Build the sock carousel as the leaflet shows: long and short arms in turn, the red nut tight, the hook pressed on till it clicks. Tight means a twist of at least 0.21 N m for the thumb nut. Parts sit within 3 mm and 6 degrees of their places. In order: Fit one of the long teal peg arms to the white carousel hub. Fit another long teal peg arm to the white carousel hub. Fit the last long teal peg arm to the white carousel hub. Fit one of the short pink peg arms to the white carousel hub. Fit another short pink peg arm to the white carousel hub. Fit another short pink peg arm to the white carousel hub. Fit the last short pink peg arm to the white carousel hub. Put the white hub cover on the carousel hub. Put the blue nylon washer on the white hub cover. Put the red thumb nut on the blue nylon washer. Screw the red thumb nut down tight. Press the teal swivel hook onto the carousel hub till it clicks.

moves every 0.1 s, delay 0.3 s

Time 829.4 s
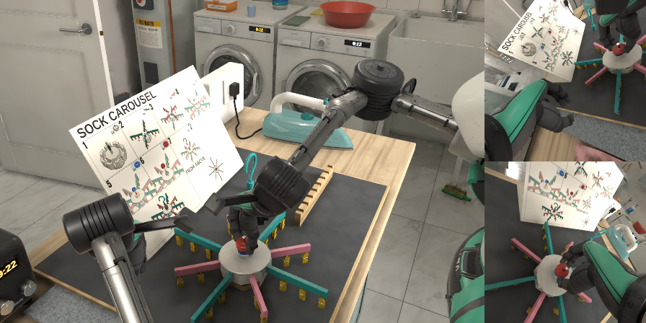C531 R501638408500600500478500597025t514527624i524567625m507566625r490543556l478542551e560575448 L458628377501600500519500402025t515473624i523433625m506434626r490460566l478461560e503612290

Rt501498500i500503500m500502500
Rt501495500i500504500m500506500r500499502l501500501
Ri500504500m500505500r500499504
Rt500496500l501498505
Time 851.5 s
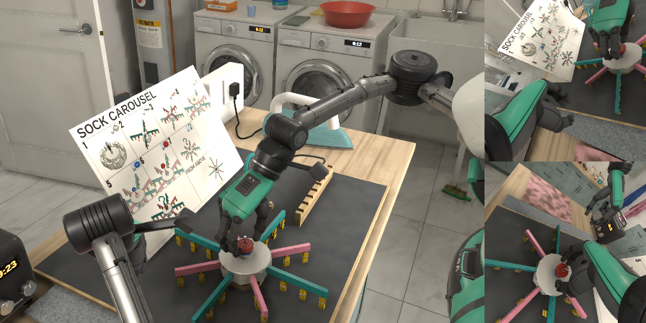C531 R501639408500600501435501424040t515519624i524575625m506574626r490540566l478539559e584588473 L458628377501600500519500402025t515473624i523433625m506434626r490460566l478461560e503612290

R500500498499445499500i500495500m500495500
R500500498500453499500t500503500i500495500m500495500e466500467
R501500499500469500500t500503500i500495500
R501499500501486500500t500503500i500500499m500500499
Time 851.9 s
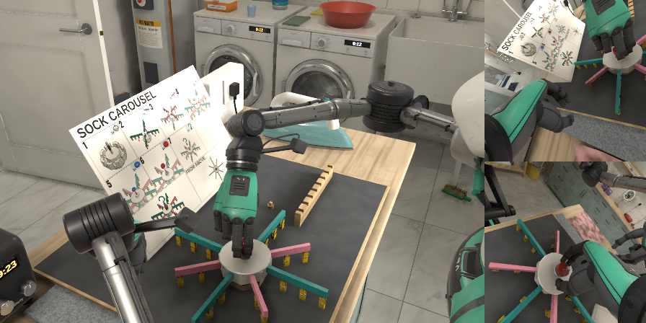C531 R501639409500600500509500400032t515523624i524570625m506570626r490540566l478539559e570596462 L458628377500600500519500402025t515473624i523433625m506434626r490460566l478461560e503612290

R501500501501506499500t500499500i500498499m500499499
R500500502501525499500t500506499i500495499m500496499r500500499l501500499
R500500502500541500500t501513497i499492499m500492498r500500497l501500497e529499529
R501499501500552501500t502516496i499491498m500491497
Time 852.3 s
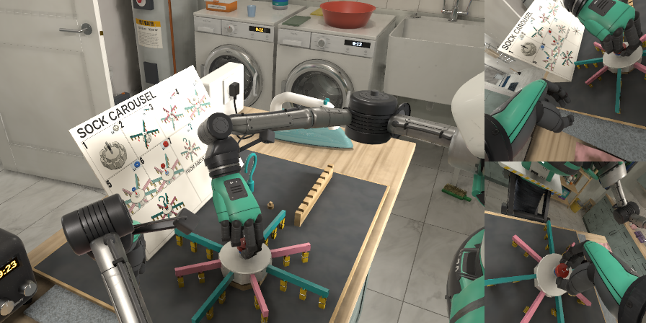C531 R501639408500600499544500410027t515525624i524569625m506567625r490540566l478539559e565595457 L457628377501600500519500402025t515473624i523433625m506434626r490460566l478461560e503612290

R501499501500557501500r500500497l501500497e541490532
R501499501499557501500i498490498m500491497r500500497
R501498501499554501500l501501498
R501498500499550501500r500500497l500500498
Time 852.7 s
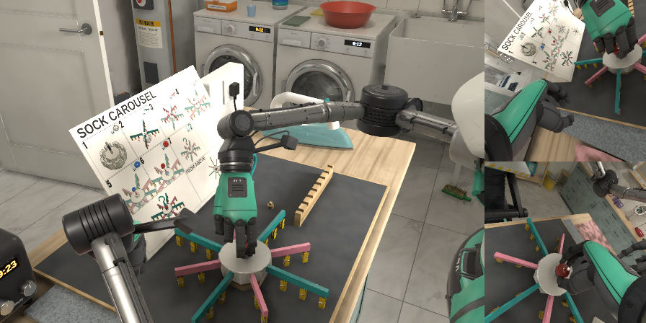C531 R501639408500600501485501401023t514528624i524567625m506565625r490540563l479539557e578593469 L458628377501600500519500402025t515473624i523433625m506434626r490460566l478461560e503612290

R501499499499547501500t502512497i499492498m500493498l500500498e511478504
R501499499499546501500t502510497i499493498r500501497l500500498
R501499499500546501500t502509498i499494498m500494498l500501498e493490495
R500499499500548500500t502507498i499495498m500495498
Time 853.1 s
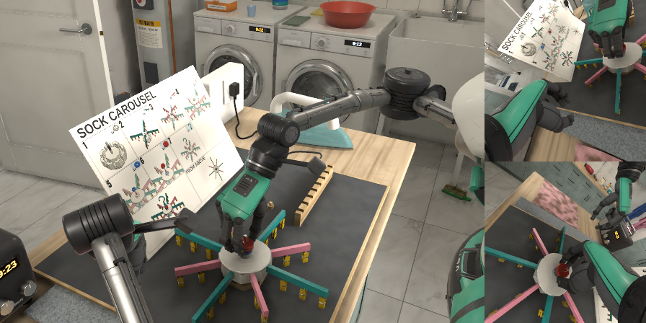C531 R501639408501600501421501438023t515527624i524566626m506565625r490540560l479539554e587586474 L458628377501600500519500402025t515473624i523433625m506434626r490460566l478461560e503612290

R500499498500553500500r499501499l500501499
R500499498500557500500t502509498l500501499e465490475
R500499498500559501500t502512497i499493499m499494498r500501499
R500498498501560501500t502516496i499492498m499492497r500501499l500501500e458494462
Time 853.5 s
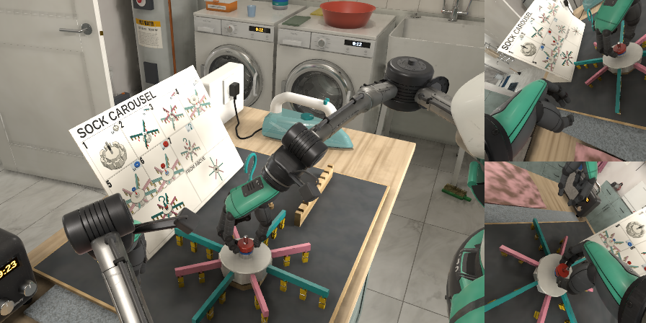C531 R501639408502600500400502501024t515527624i524566625m507565625r490541557l479540552e581583471 L458628377501600500518500402025t515473624i523433625m506434626r490460566l478461560e503612290

R500499497501560500500r500501499l500501500e459496458
R500499498501558499500t502510498i499495499m500495499e466487457
R500499498500550500500t501502500i500499500m500499500l500499500e475480460
R500498498501538500500t501499500i500501500m500501500r500499500e484481468
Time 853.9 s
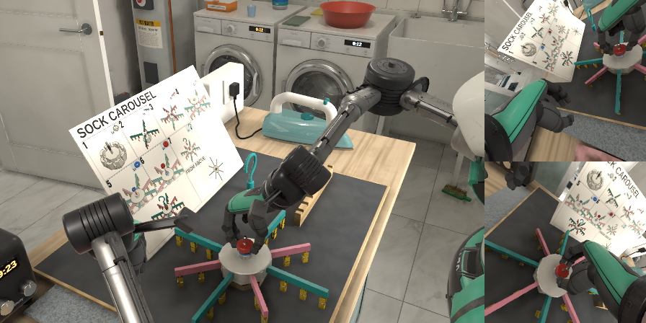C531 R501639408501600499434501575023t514527624i524566625m506564625r490542556l478541551e565580456 L458628377501600500519500402025t515473624i523433625m506434626r490460566l478461560e503612290

R500498498500521500500t501498500i500501500m500501500
R500499499500508500500t501498500i500502500m500501500
Rt501497500i500502500m500502499
Rt500494500i500507500m500507499r500499502l501500501
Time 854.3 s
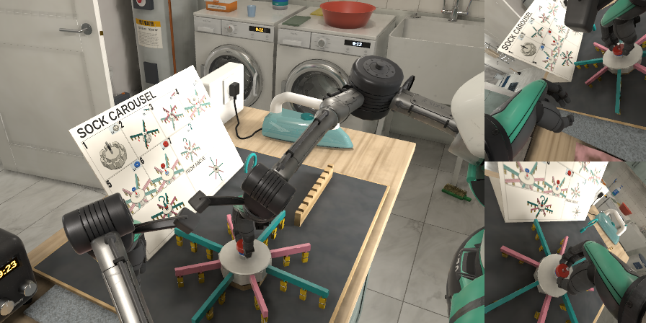C531 R501639408500600500492500600026t514526624i524567626m506566626r490542556l478541551e558574444 L458628377501600500518500402025t515473624i523433625m506434626r490460566l478461560e503612290

Rt500496500i499506500m500508499r500499503l501499505
Rt500497500m500505500r500499507l501499504
R500499500500496500500e502495501
R500500500500484500500r500500504l500500502e507491507
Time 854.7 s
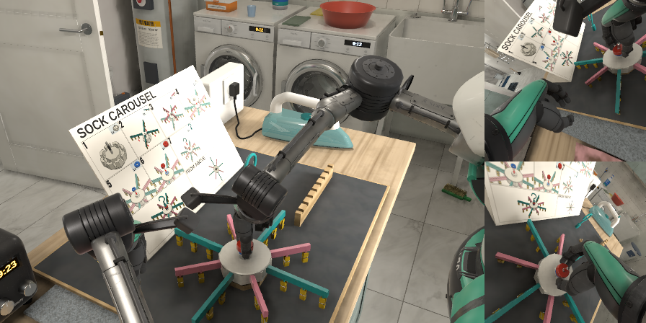C531 R501639408500600499495501600036t515521624i524572626m506572625r490541557l478541552e558574444 L458628377501600500519500402025t515473624i523433625m506434626r490460566l478461560e503612290

R500499501500469500500r500500502
R501499501501456500500r500500502l500500502
R502499501501448500500r500500502l500500502
R501499501500444500500e535497538
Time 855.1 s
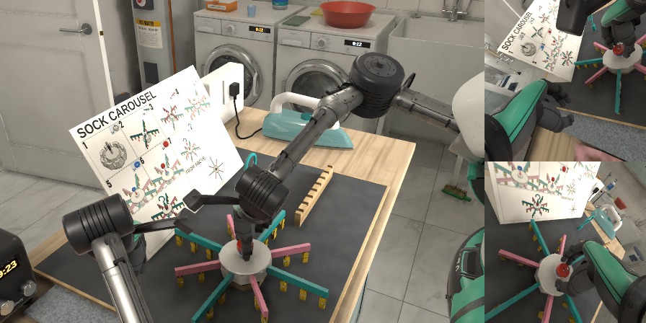C531 R501639408501600500480501598040t515520624i523575626m506575625r490540564l478540556e561572447 L457628377501600500519500402025t515473624i523433625m506434626r490460566l478461560e503612290

R501499501500443500500l500500502
R501500501500443500500l501500501e539507535
R501500501500444501500
R500499501499449501500e530509523
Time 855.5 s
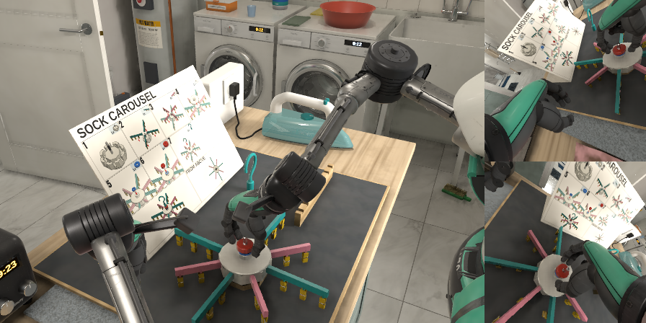C531 R501639408501600500419501558040t515519624i523575626m506575625r490540566l478540558e574571462 L458628377501600500519500402025t515473624i523433625m506434626r490460566l478461560e503612290

R500499501499453500500e522504515
R499499502499455500500
R499499502499457501500
R499500501499458500500
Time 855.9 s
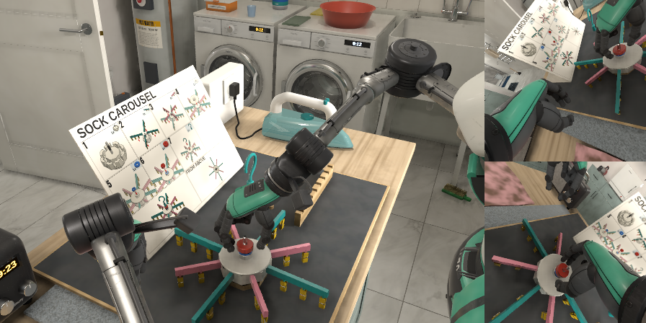C531 R502639408501600501401501485040t515519624i523575626m506575625r490540566l479540559e586574471 L458628377501600500519500402025t515473624i523433625m506434626r490460566l478461560e503612290

R499500500500455500500e489542501
R499501500500451500500e480547494
R500502501499448499500
R499500500499445499500i500498500m500499500
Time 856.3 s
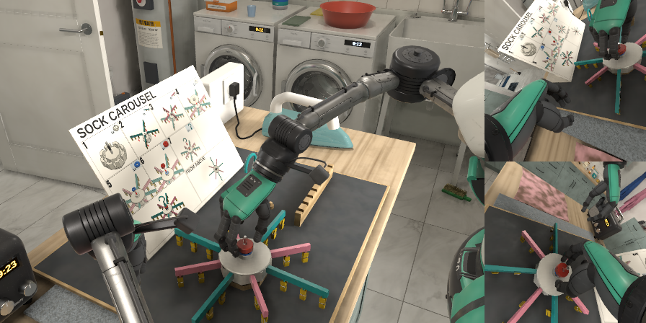C531 R501639408500600501423501436040t515519624i523575626m506575625r490540566l479540559e587579473 L458628377501600500519500402025t515473624i523433625m506434626r490460566l478461560e503612290

R500500498500443499500t500506500i500493500m500494500
R500500498500443499500t500511500i500489500m500489500e458502462
R500500498501449499500t501505500i500498500m500498500
R500500499501457500500t501511497i499495498m500497498r500500498l500500498
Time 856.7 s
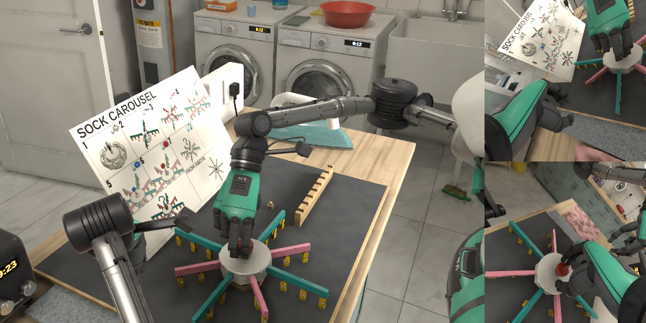C531 R501639409499600500497500400039t515520624i523573626m506574625r490540566l479540559e572595464 L458628377500600500519500402025t515473624i523433625m506434626r490460566l478461560e503612290

R501500500501472500500t502518494i499490496m500494496r500500497
R501499500t501520493i499488496m500490496r500500497l500500497
R501499500501507499500t500516496i499490498m500491498r500500497
R500499500501522500500t499513497i499492499m500493499r500500497l501501498e513499517
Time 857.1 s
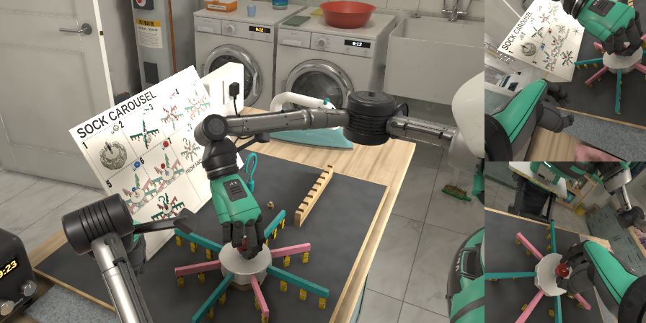C531 R501639408499600499561499420025t516528623i523568625m506568624r490540565l479540558e560595451 L457628377501600500519500402025t515473624i523433625m506434626r490460566l478461560e503612290

R501499501500536500500m500493498r500500497l501501498
R501499501500546500500t501514496i499492498r500500497l500501498e532500535
R500499502499551500500t502517495i499491498m500491497l500500498
R500499501499552501500t503520494i498490497m500490497r500501497l500500498e538494532
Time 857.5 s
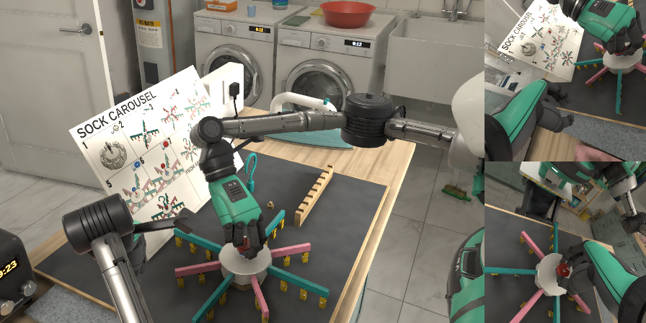C531 R501639408500600500548500412024t515529624i524567625m506568625r490540561l479540555e565595457 L458628377501600500518500402025t515473624i523433625m506434626r490460566l478461560e503612290

R500499501499553501500t503521493i498489497m500489496l500501498
R501499501500553501500
R501499500499550501500r499501499l500501499e525481514
R500499500499547501500m499489496
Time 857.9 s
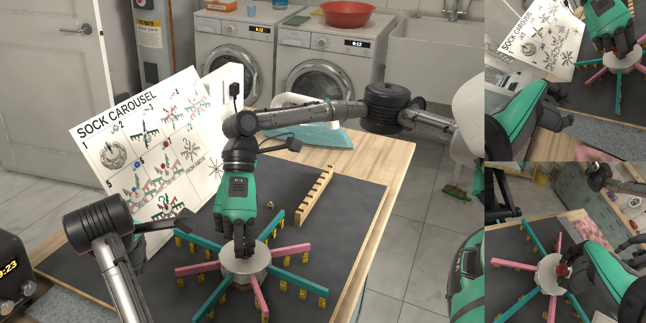C531 R501639408500600501478501403023t515529624i524567625m506568625r490541558l479541552e579593470 L458628377501600500519500402025t515473624i523433625m506434626r490460566l478461560e503612290

R500499500499546501500
R501499499500545501500r500502499e500491499
R500499499500546500500
R499499499500548500500
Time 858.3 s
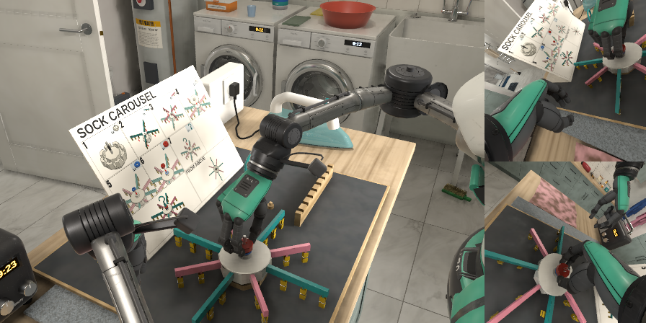C531 R501639408501600500420501441023t515529624i524566625m506568625r490541557l478542551e587585474 L458628377501600500519500402025t515473624i523433625m506434626r490460566l478461560e503612290

R499499499500551500500
R500499499500552500500
R500499499500550500500
R500499499500544500500e469492473
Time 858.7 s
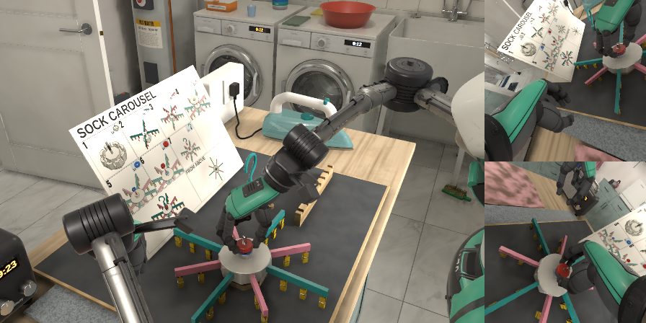C531 R501639408501600500400501504023t515529624i524566625m506567625r490543556l478542551e581583470 L458628377501600500519500402025t515473624i523433625m506434626r490460566l478461560e503612290

R500499499500535500500e476489476
R500498500501520500500
hold
Rt504519494i498491497m500490496
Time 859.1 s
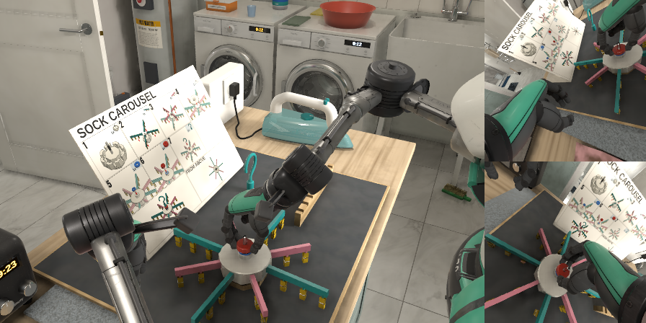C531 R501639408500600499424501565023t514529624i524566625m506567625r490543556l478542551e569580460 L457628377501600500519500402025t515473624i523433625m506434626r490460566l478461560e503612290

Rt505521493i498490497m500489496
R500499500500503500500
R500499500500510500500
R500499500500518500500
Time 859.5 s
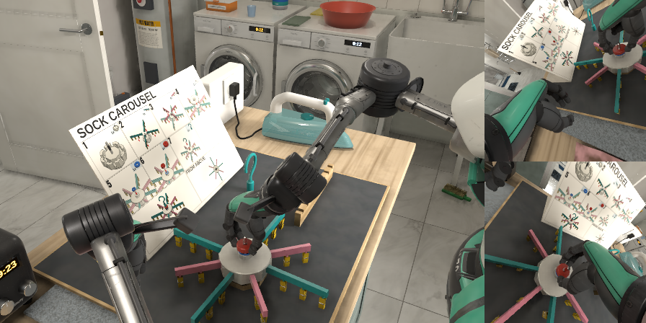C531 R501639408500600500432500573023t514529624i524566625m506567625r490543556l478542551e568580459 L457628377501600500519500402025t515473624i523433625m506434626r490460566l478461560e503612290

R500499499500526500500e485498482
R500499499500531500500e484488476
R500499499500533500500e485482473
R500499500500532500500e488481474
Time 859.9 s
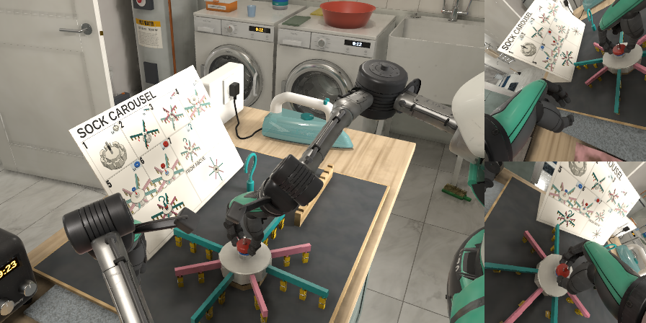C531 R501639408500600500446500584023t514529624i524566625m506567625r490543556l478542551e564580454 L458628377501600500519500402025t515473624i523433625m506434626r490460566l478461560e503612290

R500499500500528500500e491487479
R501498500500522499500e493491483
R501498500500512499500t509521493i497489497
hold
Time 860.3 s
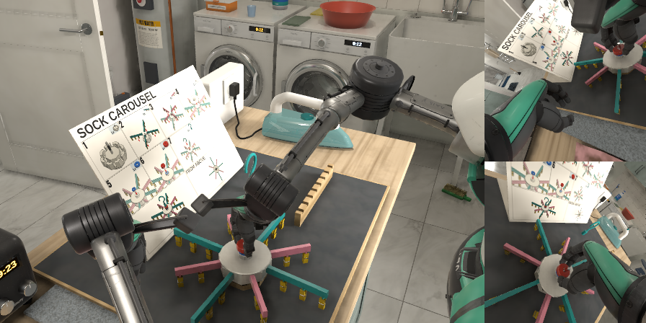C531 R501639408500600500488500599023t512529624i525566625m506568625r490543556l478542551e558574444 L457628377501600500519500402025t515473624i523433625m506434626r490460566l478461560e503612290

hold
Rt511521493
hold
hold
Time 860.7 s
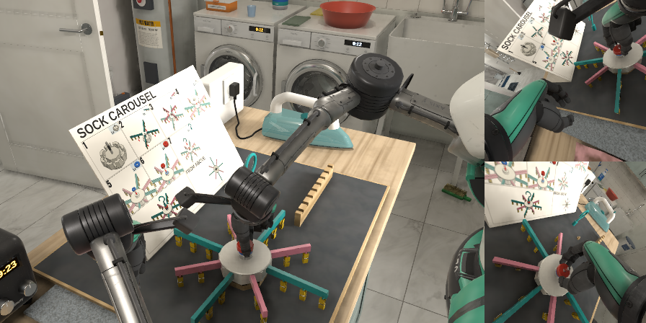C531 R501639408501600500503500600022t511529623i524567625m506567625r490543556l478542551e557573441 L457628377501600500518500402025t515473624i523433625m506434626r490460566l478461560e503612290

hold
R499497500
hold
Rt510522492i498488496m500491496
R500498500500501501500
Rt510521493
R499498500500502500500t505510498i499495499m500496499
R499498500500504500500t499500500i500500501m499500500
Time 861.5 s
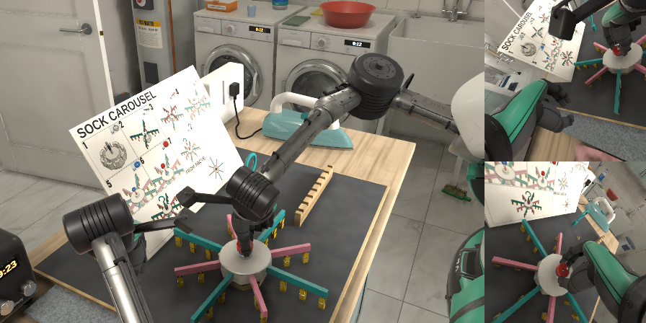C531 R501639408501600500503500600022t512529624i524567625m506566624r490543556l478542551e557573441 L458628377501600500519500402025t515473624i523433625m506434626r490460566l478461560e503612290

R500498500500504500500t500499500i500501500m500501500
Rt501499500i500502500m500502500
R500499499t501499500i500502500m500502500
Rt501497500i500503500m500503500
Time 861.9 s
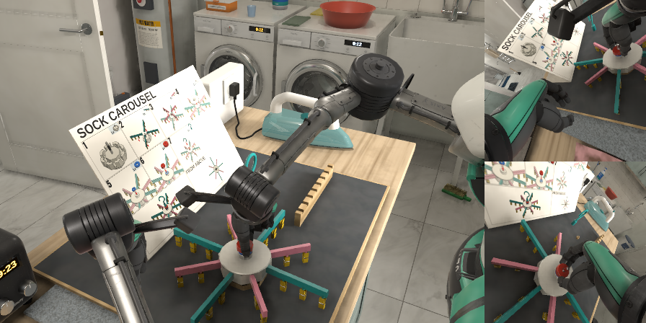C531 R501639408501600500506500600025t511527624i524568626m506567625r490543556l478542551e557573441 L458628377501600500519500402025t515473624i523433625m506434626r490460566l478461560e503612290

Rt502492500i500506500m500506500r500499502l500500502
Rt502493500r500498506l501498505
R500500500500492500500t502496500m500503500r500499504l501497504
R500500500500479500500r500497504l500498504e509491511
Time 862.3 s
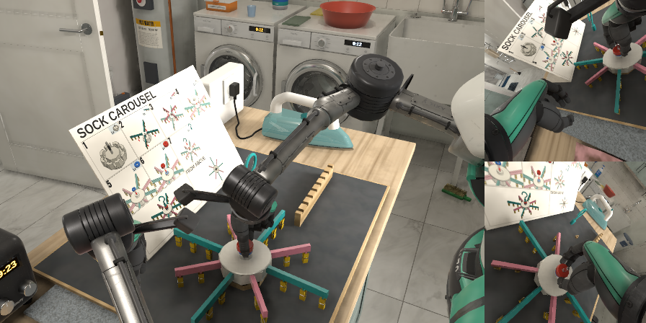C531 R501638408501600500507500600031t512525624i524570626m506570625r490543556l478542551e557573441 L458628377501600500519500402025t515473624i523433625m506434626r490460566l478461560e503612290

R501499501500465500500r500498504l500500503
R501499501500454500500
R502499501500449500500l500500502e527492533
R501499501500448500500i500498499r500501502
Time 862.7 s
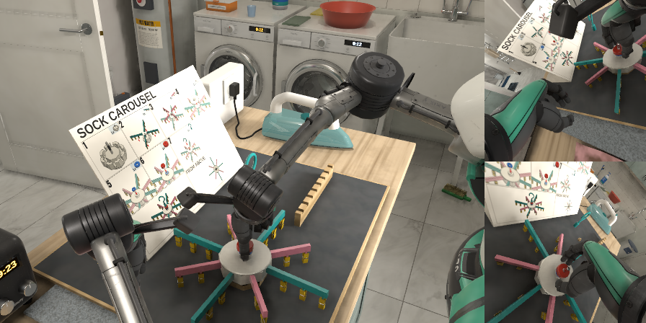C531 R501639408501600500494500600040t514519624i524575626m506575625r490541561l479539556e558572442 L457628377501600500519500402025t515473624i523433625m506434626r490460566l478461560e503612290

R501499501500448500500t501506500i500492499m500494500e534500536
R501500501500448501500t501511500i500489500m500489500l501500501
R500499501500452501500t501503500i500499500m500499500e534505530
R500499501500459501500t501511498i499495499m500496499r500500498l501500498
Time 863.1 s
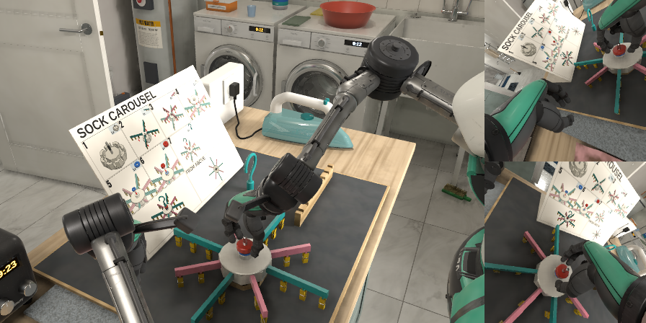C531 R501639408501600500425501566039t514519624i524573625m506574625r490540565l478539559e572569459 L458628377501600500519500402025t515473624i523433625m506434626r490460566l478461560e503612290

R500499502500473501500t501520494i499491497m500493497r500500497
R500499502499488500500t501525492i499489497m500489496r500500497l500500497
R499499501t500523493i499489497r500500497l500500497
Rt499523492i498487496m500490496r500500497
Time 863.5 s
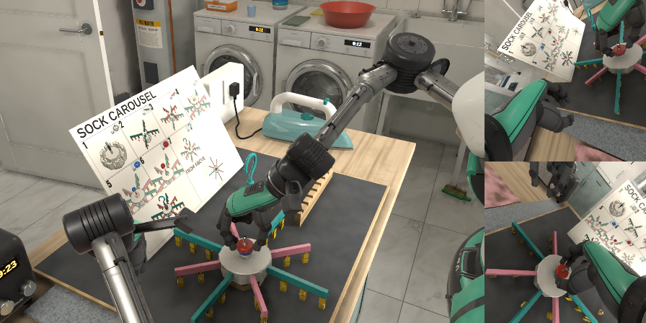C531 R501639408500600501400500507026t517527624i523567625m506568625r490540565l479539558e583571468 L458628377501600500519500402025t515473624i523433625m506434626r490460566l478461560e503612290

Rm499491497r500500497l501501498
Rr500500497l501501498
Rl500501498
Rm500491497r500501498l500500498
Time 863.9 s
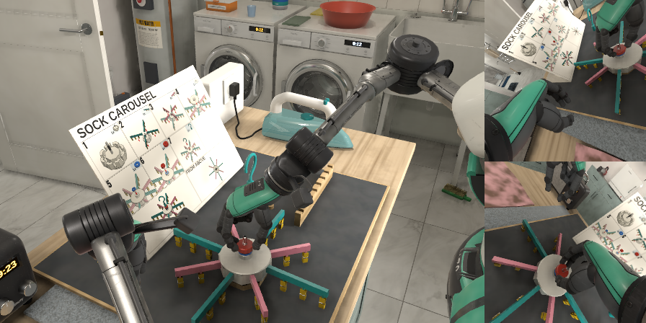C531 R501639408501600500400501502023t518528624i524566625m506566624r490540561l479540555e583572469 L458628377501600500519500402025t515473624i523433625m506434626r490460566l478461560e503612290

R499499501500508500500
R499499501500520500500r500501498l500501498
R499500500500533500500e480491483
R499500500500543500500
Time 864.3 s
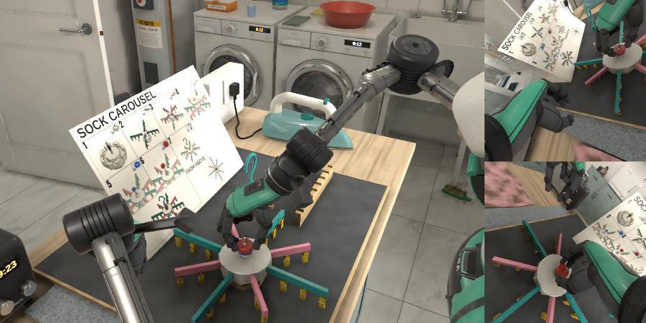C531 R501639408501600500400501503023t518528624i523566625m506566624r490541558l479541552e583571468 L458628377501600500519500402025t515473624i523433625m506434626r490460566l478461560e503612290

R499500501500544500500i498490497m500489496r499502499
R500500501500538500500t507523493e475496475
R501500502501526500500t510523492
R501500502501513500500t512523492m499487495
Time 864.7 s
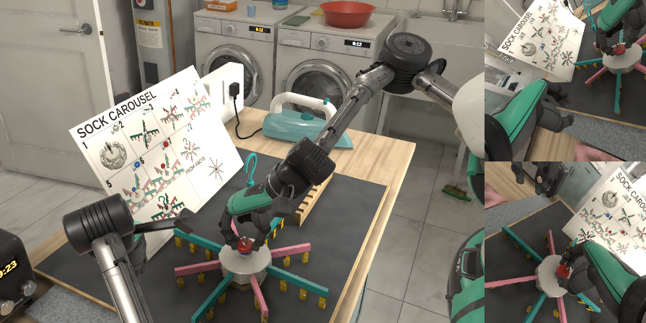C531 R501639407500600500413501549022t510529623i524563624m506568625r490541556l478542551e573569460 L457628376501600500519500402025t515473624i523433625m506434626r490460566l478461560e503612290

hold
R502500503500501499500t513523492
hold
Rt513522493i498493498
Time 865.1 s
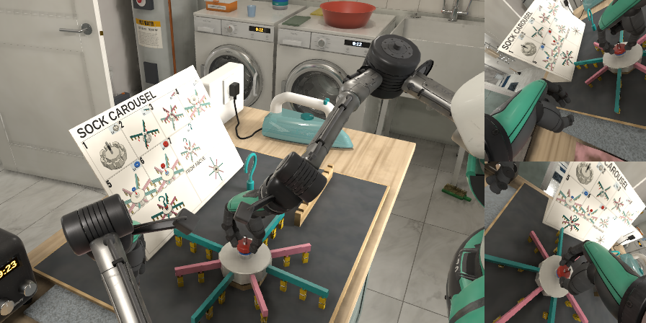C531 R501639407500600500431500573021t509529623i524562624m507568625r490543556l478542551e568568455 L457628377501600500519500402025t515473624i523433625m506434626r490460566l478461560e503612290

R502500502500500500500t506511497i499497499m499494498
R502500502500498500500t499500500i500500499m500500501
R502500502500498499500t498499500i500501500m500501500
Rt499499500i500501500m500501500
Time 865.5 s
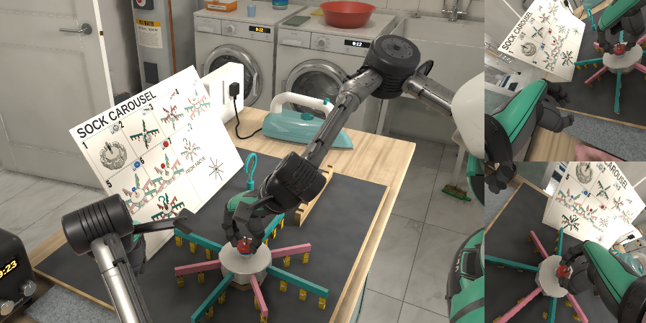C531 R501639407500600500431500572022t511529623i524563624m507568625r490543556l478542551e569568455 L457628377501600500519500402025t515473624i523433625m506434626r490460566l478461560e503612290

R501500502t499499499i500502500m500502499
R501500501500500500500t499498500i500503500m500503500
R501498501t501491500i499510500m500508500r500499502l500499501
R501494500t504490501i499511501m499505501r500498506l501498505
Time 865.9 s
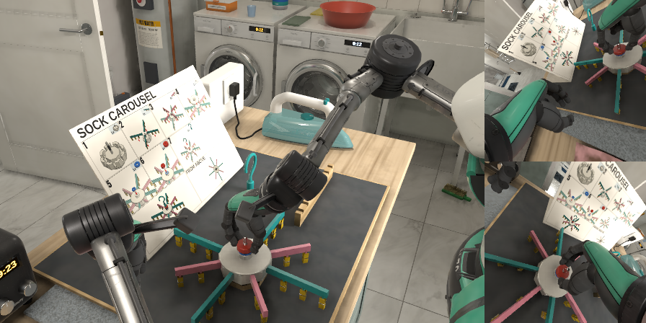C531 R501638408501600500430500571027t510526624i524566624m507570625r490543556l478542551e569568456 L457628377501600500518500402025t515473624i523433625m506434626r490460566l478461560e503612290

R500484500499499500500t504494501i500507501m499503500r500499505l500499504
R500473501499498501500i500502501l500499503
R501466511497495503500t501501500i500499500r500500502l500500502
R501467523494489505500t501501500r500500502e536493527
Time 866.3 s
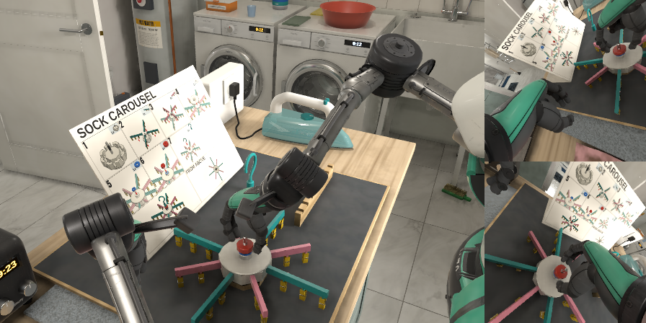C531 R501636408501600500429500571045t513517624i524576625m507576626r490541561l479540555e570567456 L458628377501600500518500402025t515473624i523433625m506434626r490460566l478461560e503612290

R501476531492486506500r500500502l500500502e542503533
R500488532492486506500r500500502e540512531
R500496526494489504500r500500502l500500502
R500500517496492503500
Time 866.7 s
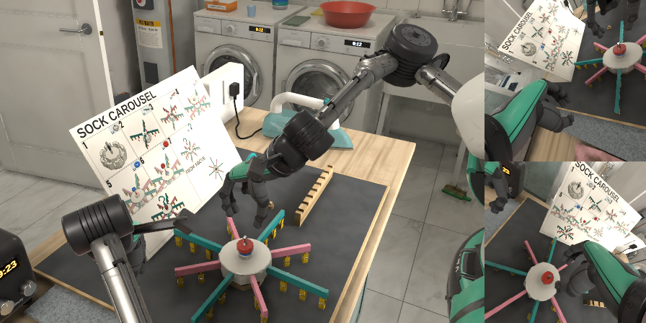C531 R501623415495600492421501561043t514517624i524576625m506576625r490541563l478540557e582565466 L458628377501600500518500402025t515473624i523433625m506434626r490460566l478461560e503612290

R499499508498496502500r500499501l501500501
Rr500499501
R500500501
Rr500500501l500499501
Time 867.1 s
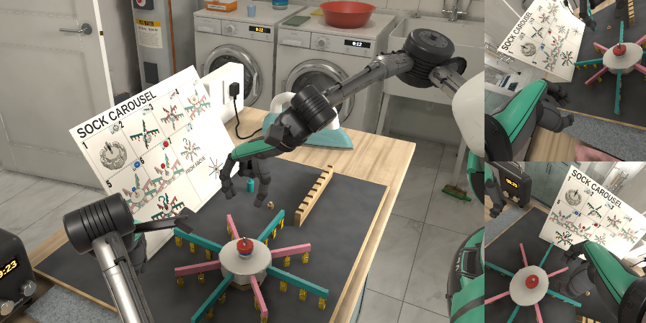C531 R500622423492598485414501550043t515518624i524575625m506576625r490541565l478540559e592570473 L458628377501600500519500402025t515473624i523433625m506434626r490460566l478461560e503612290

hold
hold
hold
R500501499
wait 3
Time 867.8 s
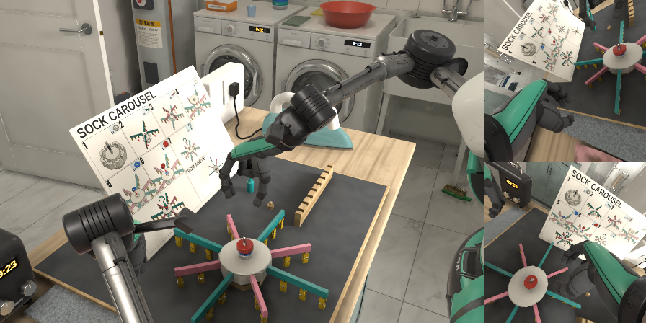C531 R500622423492598485414500551043t515518624i524575625m506576625r490540566l478539560e592570473 L458628377501600500519500402025t515473624i523433625m506434626r490460566l478461560e503612290

Ri500501500
Rt500496500i499506501m499494498
Rt500487501i497516502m499482487
Rt500477500i495523500m499471468
Rt500476498i494522497m500477460
Rt501483498i495513497m501488469
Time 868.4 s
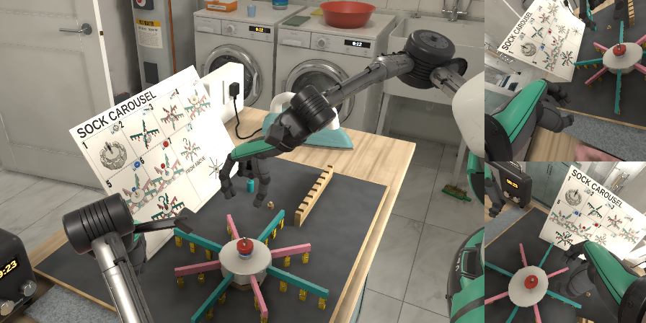C531 R500623423492598485414501551046t514515625i523580626m506572624r490540566l478539560e592570473 L458628377501600500519500402025t515473624i523433625m506434626r490460566l478461560e503612290

Rm501497482
Rm501499492
Ri499500500
R501498501t499506502i499497501
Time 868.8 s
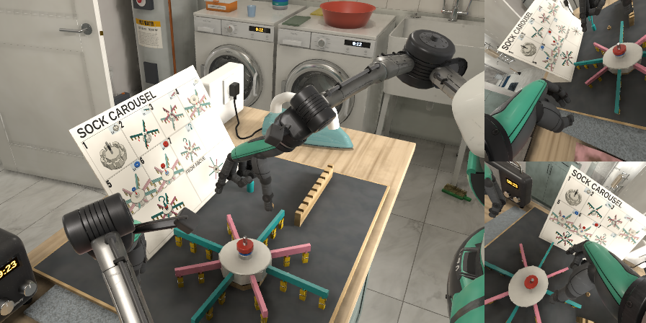C531 R500623423492598485414500551071t515489623i516605624m506544580r490540566l478539560e592570473 L458628377501600500519500402025t515473624i523433625m506434626r490460566l478461560e503612290

R501494507t499512501i499492501
R501491517t500514501i500488501
R502496536t500510499i500488500
R503505552499498500500t500510500i500489500
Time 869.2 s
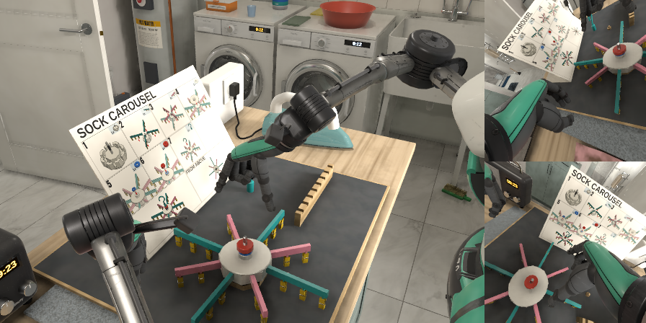C531 R500622424492598485414500551067t515491624i515603625m507544575r490540566l478539560e593570473 L458628377501600500519500402025t515473624i523433625m506434626r490460566l478461560e503612290

R504512562496493502500t500512500i500488500e537520515
R504514564492488503500t500513500i500488500e540522514
R505515561488483504500t500511500i500488500e534523510
R504515558486479505500t500509500i500495500
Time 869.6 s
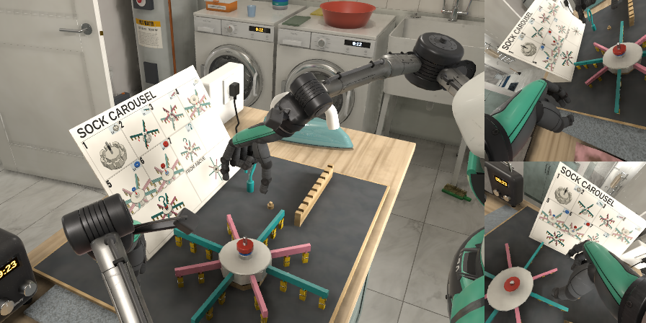C531 R501622440492598483413501548044t515507624i515587625m507544575r490540566l478539560e604575479 L458628377501600500519500402025t515473624i523433625m506434626r490460566l478461560e503612290

R502516557485477505500t500501500i500495500
R501519556485478504500t500502500
R501520548486480503500i500497500m500500499
R501521537488483502500t501510498i501490498m500500498r500500498l501501498
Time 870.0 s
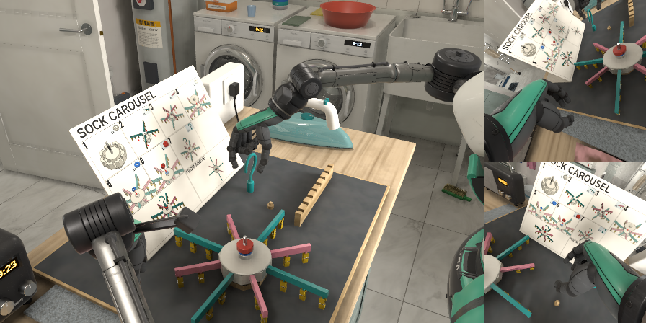C531 R502628464494593464403503524024t515520624i515575625m507544575r490540566l478539560e613585482 L458628377500600500519500402025t515473624i523433625m506434626r490460566l478461560e503612290

R501520526492488501500t500501500i500499500m499500500r500500499l501500500
R501520517495492500500t500499500r500500501
R501519510497496500500t500497501m500500501r500500501l500500501
R500518504
